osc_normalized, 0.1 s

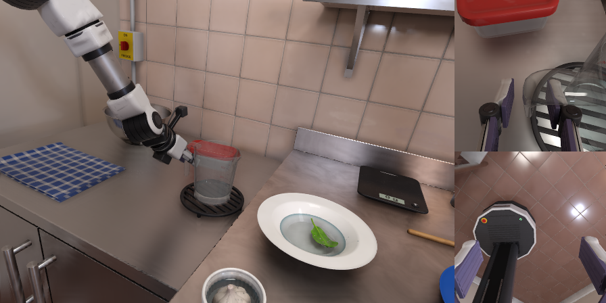R 564 -247 241, 0 0 -100, 0 -100 0, 96. L 676 585 30, 60 48 -64, 64 -77 2, 34. Camera 513 -129 377, 33 86 -39, 94 -32 11

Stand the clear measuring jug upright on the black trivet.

[0.000, 0.000, 0.000, 0.000, 0.000, 0.000, -1.00, -0.048, -0.035, 0.050, 0.000, 0.000, 0.000, 0.29]
